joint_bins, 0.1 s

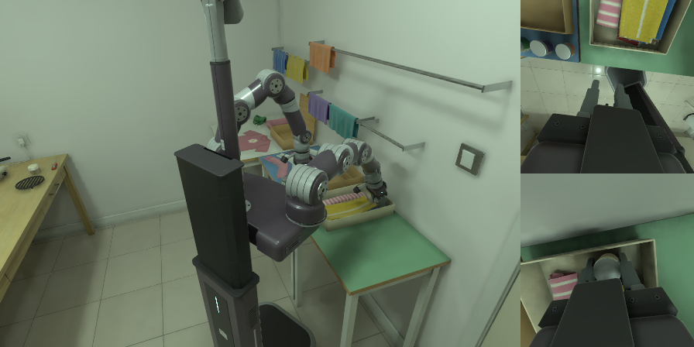R joints -3 85 7 43 -20 30 50, 658 -195 31, 29 -16 -94, -50 -87 -1, 43. L joints -20 22 30 104 1 23 -14, 387 66 192, 0 -1 -100, -55 -84 1, 30. Torso joints 792. Base. Camera -569 -632 927, 61 61 -50, 68 -73 -6

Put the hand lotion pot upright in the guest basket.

128 129 128 127 128 128 128 106 128 128 128 128 128 128 128 82 128 128 128 128
